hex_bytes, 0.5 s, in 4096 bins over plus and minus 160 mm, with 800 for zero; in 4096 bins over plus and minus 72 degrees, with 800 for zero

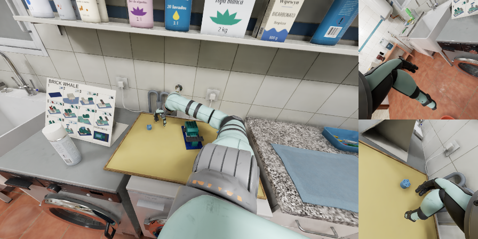R -75 504 613, 2 100 -2, -73 3 68, 53, tips 13 7 105, 20 72 105, 5 73 105. L -524 337 -16, 0 100 0, 91 0 -41, 81, tips 13 10 103, 18 -89 104, 3 -90 105. Base. Head -66 36. Camera 1432, 4 61 79, 100 -7 0

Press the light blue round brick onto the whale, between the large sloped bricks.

9EFAC99467E180998D5618008008008008008008008008008007FC802800800800000800800800800800800800800800800800800800800
